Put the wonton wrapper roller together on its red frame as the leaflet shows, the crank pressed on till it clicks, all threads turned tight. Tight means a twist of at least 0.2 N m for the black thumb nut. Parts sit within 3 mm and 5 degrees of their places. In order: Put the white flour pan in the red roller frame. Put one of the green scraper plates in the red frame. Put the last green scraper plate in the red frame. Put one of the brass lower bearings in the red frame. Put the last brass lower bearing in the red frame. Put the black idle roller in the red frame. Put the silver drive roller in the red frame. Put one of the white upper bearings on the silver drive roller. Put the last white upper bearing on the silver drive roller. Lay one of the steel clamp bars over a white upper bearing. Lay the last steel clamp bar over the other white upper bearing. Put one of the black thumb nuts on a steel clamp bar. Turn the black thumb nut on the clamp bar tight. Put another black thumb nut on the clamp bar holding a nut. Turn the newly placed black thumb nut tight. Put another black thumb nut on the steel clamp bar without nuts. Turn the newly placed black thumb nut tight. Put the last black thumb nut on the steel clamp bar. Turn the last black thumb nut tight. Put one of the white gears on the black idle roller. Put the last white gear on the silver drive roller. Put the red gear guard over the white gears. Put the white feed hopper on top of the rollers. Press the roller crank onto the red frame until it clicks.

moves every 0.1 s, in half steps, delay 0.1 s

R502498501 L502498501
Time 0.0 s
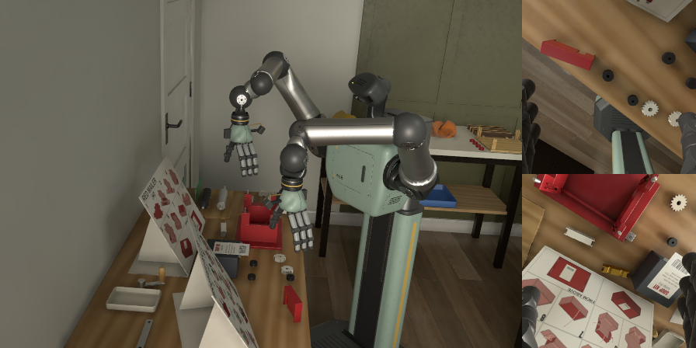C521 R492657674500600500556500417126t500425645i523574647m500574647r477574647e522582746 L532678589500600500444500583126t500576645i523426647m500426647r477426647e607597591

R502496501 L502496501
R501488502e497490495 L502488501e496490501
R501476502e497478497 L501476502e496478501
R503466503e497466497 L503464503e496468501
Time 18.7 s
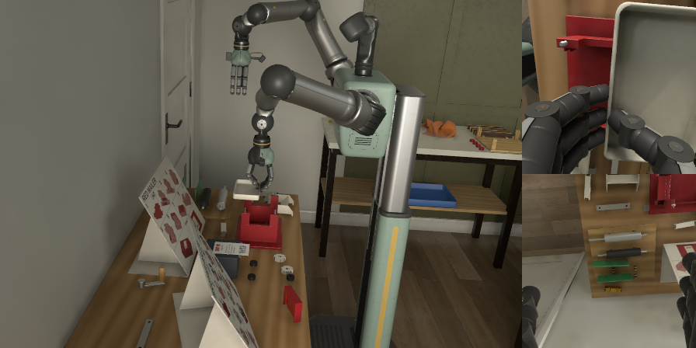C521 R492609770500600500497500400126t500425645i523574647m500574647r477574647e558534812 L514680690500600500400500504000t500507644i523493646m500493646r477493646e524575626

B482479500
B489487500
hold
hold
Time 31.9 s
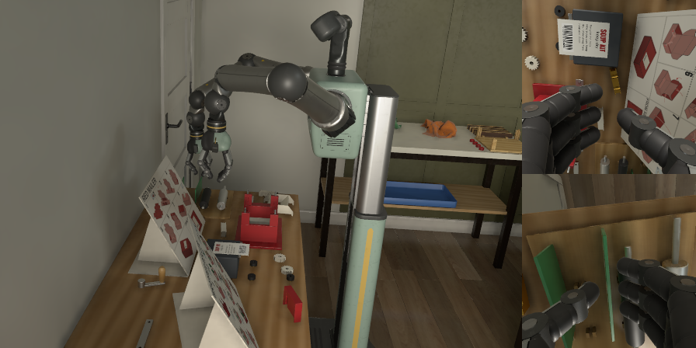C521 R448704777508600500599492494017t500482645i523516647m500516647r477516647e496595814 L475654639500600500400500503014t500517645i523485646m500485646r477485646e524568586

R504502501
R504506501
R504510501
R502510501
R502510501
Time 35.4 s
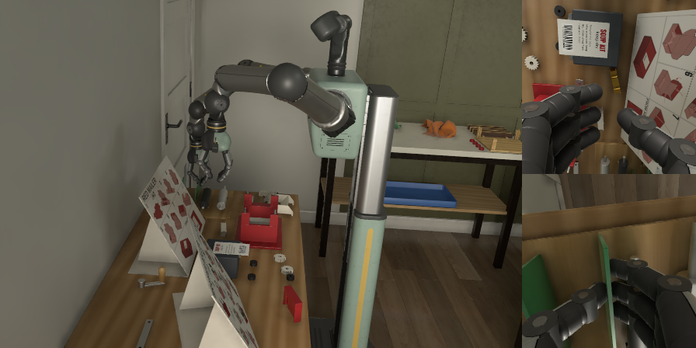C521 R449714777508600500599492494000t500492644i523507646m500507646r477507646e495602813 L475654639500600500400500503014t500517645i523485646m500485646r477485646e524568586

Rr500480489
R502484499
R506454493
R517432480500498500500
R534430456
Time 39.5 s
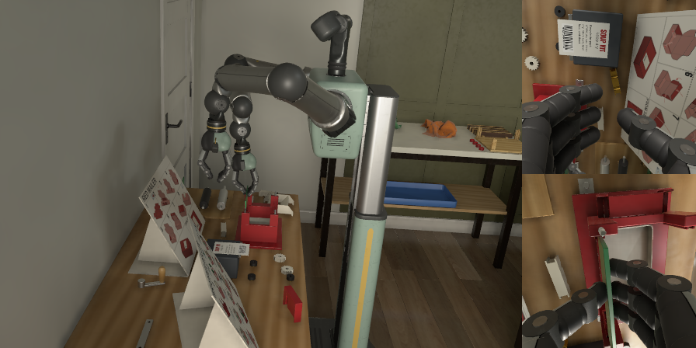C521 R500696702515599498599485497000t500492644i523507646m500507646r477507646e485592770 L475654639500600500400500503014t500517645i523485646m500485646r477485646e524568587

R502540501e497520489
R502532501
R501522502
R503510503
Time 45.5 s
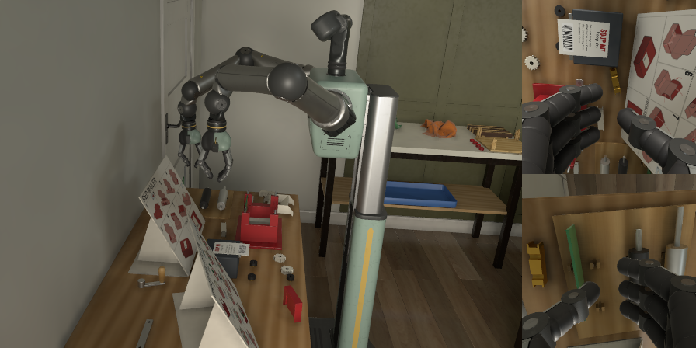C521 R437696774510600499600490499017t500482645i523517647m500517646r477517647e491591803 L475654639500600500400500503014t500517645i523485646m500485646r477485646e524568586

R456556499e475564453
R482552499
R499532502
R504508501
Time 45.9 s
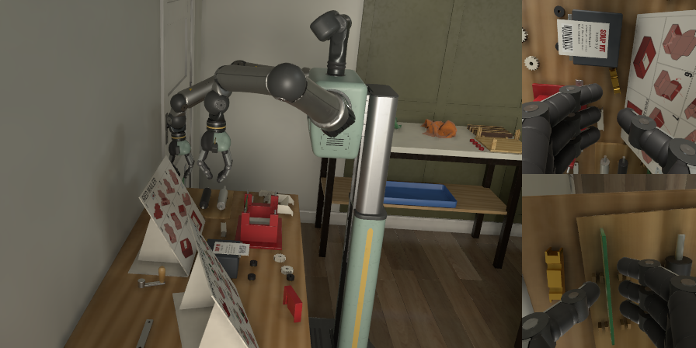C521 R430706774509600500600491499017t500482645i523517647m500517646r477517647e488601797 L475654639500600500400500503014t500517645i523485646m500485646r477485646e525568586

hold
hold
hold
hold
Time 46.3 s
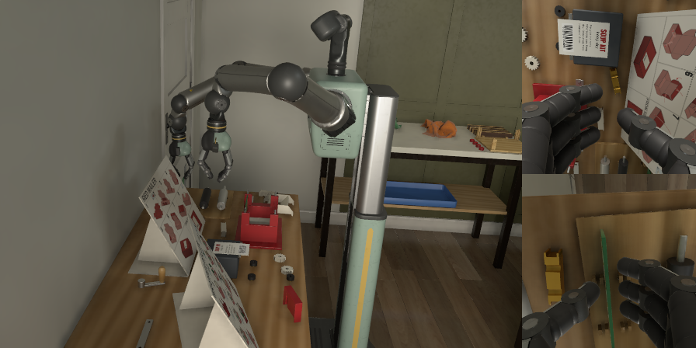C521 R430706773509600500600491499017t500482645i523517647m500517646r477517647e488601797 L475654639500600500400500503014t500517645i523485646m500485646r477485646e524568586

R502500501
R502498499
hold
hold
hold
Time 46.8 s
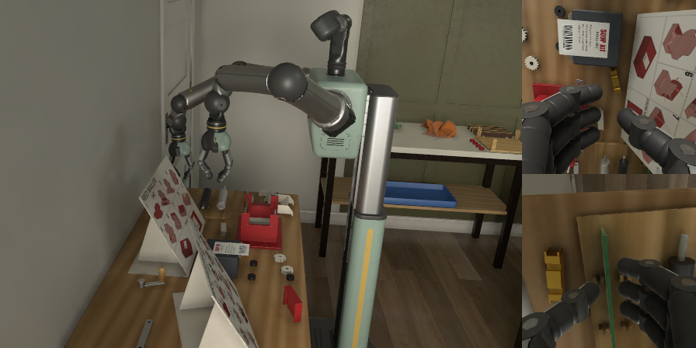C521 R430706773509600500600491499017t500482645i523517647m500517646r477517647e488601797 L475654639500600500400500503014t500517645i523485646m500485646r477485646e524568586

R503502503
R503506503
R503510503
R504510501
R504510501
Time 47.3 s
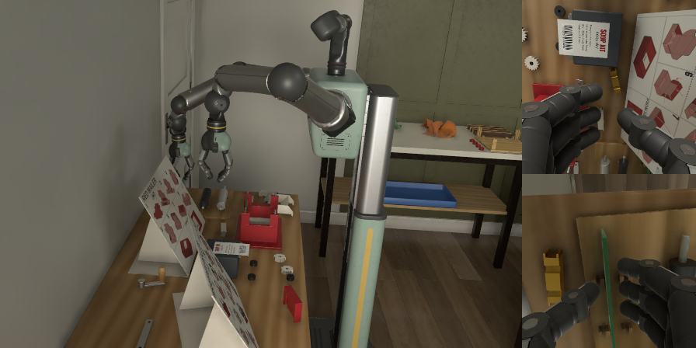C521 R430708773509600500600491499017t500482645i523517647m500517646r477517647e488602796 L475654639500600500400500503014t500517645i523485646m500485646r477485646e524568586

R503510503
R503510503
R504508501
R504508501
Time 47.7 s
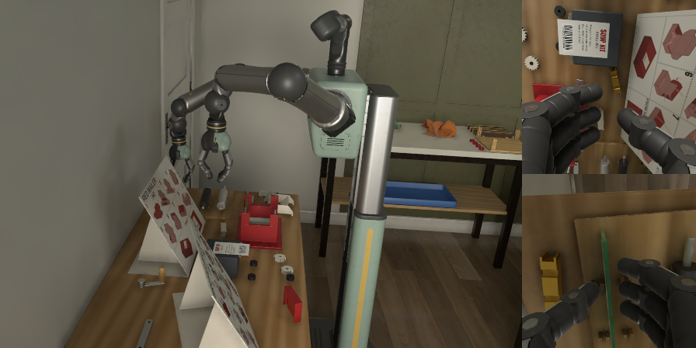C521 R430711774509600500600491499017t500482645i523517647m500517646r477517647e487604796 L475654639500600500400500503014t500517645i523485646m500485646r477485646e524568586

R504510501
R502510501
R502510501
R504508501
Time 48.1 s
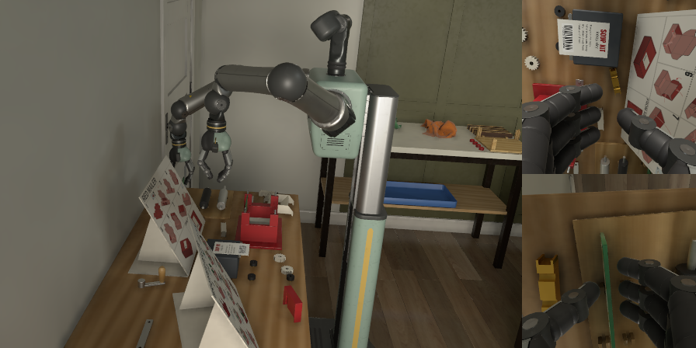C521 R430713774509600500600491499017t500482645i523517647m500517646r477517647e487606795 L475654639500600500400500503014t500517645i523485646m500485646r477485646e524568586

hold
hold
R502498501t500501500
Rt500504500i500496500m500497500r500496500
Rt500506500i500495500m500495500r500495500
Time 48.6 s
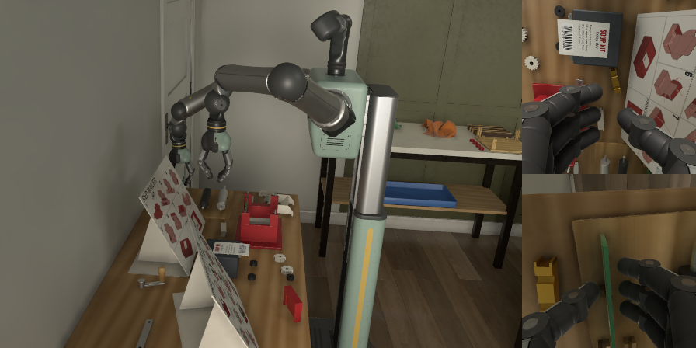C521 R430714774509600500600491499016t500483645i523517647m500517646r477516647e487606795 L475654639500600500400500503014t500517645i523485646m500485646r477485646e524568586

Ri500495500r500495500
Rt500506500i500495500m500495500r500495500
Rt500506500i500495500m500495500r500495500
Rt500505500i500495500m500495500r500495500
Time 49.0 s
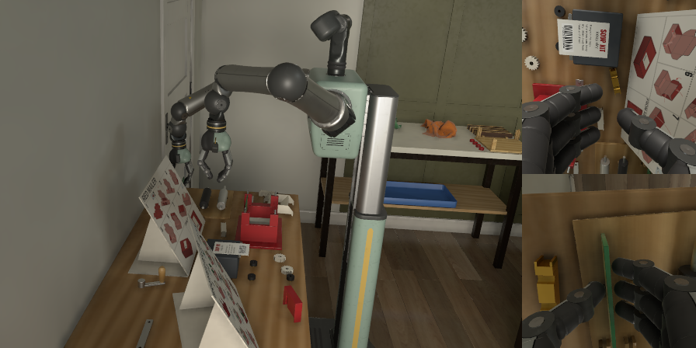C521 R430714774509600500600491499003t500489645i523510647m500510647r477510647e487606795 L475654639500600500400500503014t500517645i523485646m500485646r477485646e524568586

Rt500501500i500494500m500495500r500495500
Rt500502499i500499499m500499500r500499499
Rt500517491i500492496m500493496r500492496
Rt500531480i500486492m500486492r500486492
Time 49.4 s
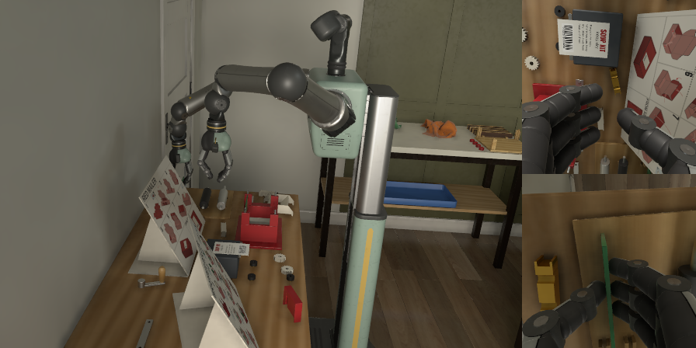C521 R430714774509600500600491499000t500490645i523508647m500508647r477508647e487606795 L475654639500600500400500503014t500517645i523485646m500485646r477485646e524568586

Rt500536474i500480490m500481490r500480490
hold
hold
hold
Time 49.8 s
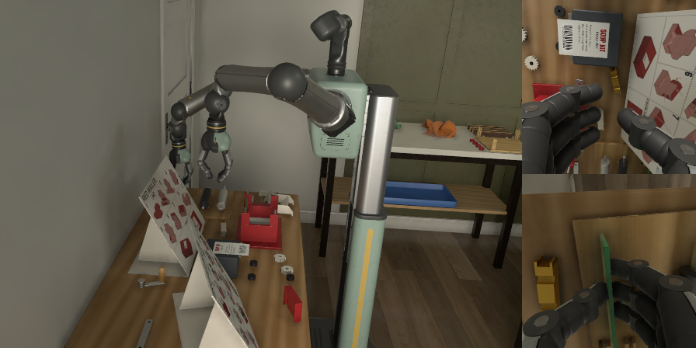C521 R430714774509600500600491499000t500493644i523507646m500508646r477508646e487606795 L475654639500600500400500503014t500517645i523485646m500485646r477485646e524568586

R504494501t500533476
R507470498
R513444491
R529432473
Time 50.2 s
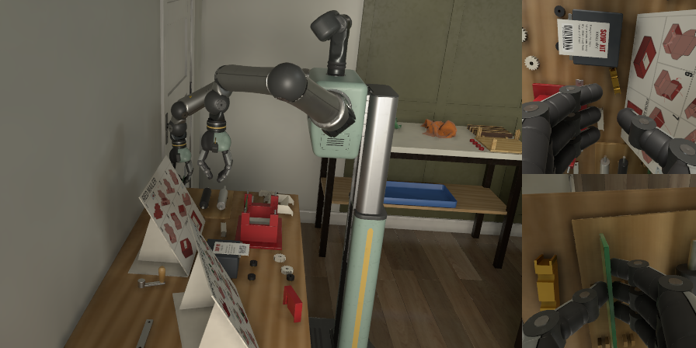C521 R431710773509600500600491499000t500493644i523507646m500508646r477508646e488602798 L475654639500600500400500503014t500517645i523485646m500485646r477485646e524568586

R547436454
R561452443
R568466435
R569472431500502500500
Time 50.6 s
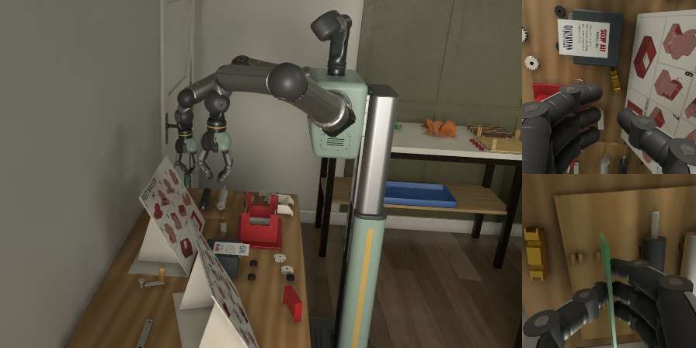C521 R441698762508600500600492499000t500493644i523507646m500508646r477508646e490594803 L475654639500600500400500503014t500517645i523485646m500485646r477485646e525568586

R571472432
R571472432
R569474431e495486482
R569474431e493484475
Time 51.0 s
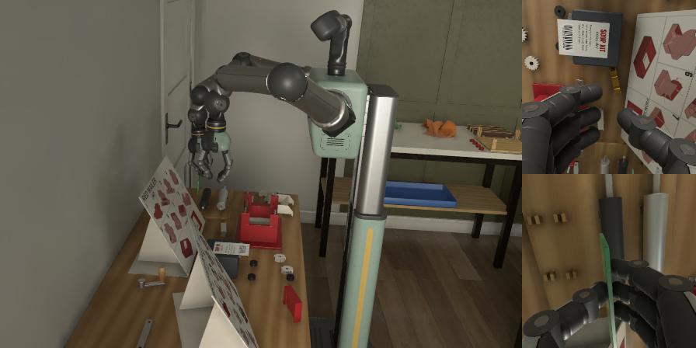C521 R456692747508600500600492498000t500493644i523507646m500508646r477508646e490591802 L475654639500600500400500503014t500517645i523485646m500485646r477485646e524568586

R569472431e494466465
R571472432e493468460
R571472432500502500500e493482462
R570472433e491490460
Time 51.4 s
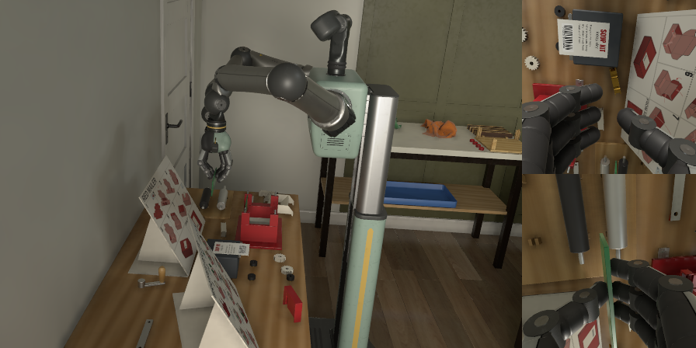C521 R472687731508600500600492498000t500493644i523507646m500508646r477508646e489586794 L475654639500600500400500503014t500517645i523485646m500485646r477485646e524568586

R568472435e491490453
R569472431e494476444
R568474433499502498500e500466439
R568474435e501470440
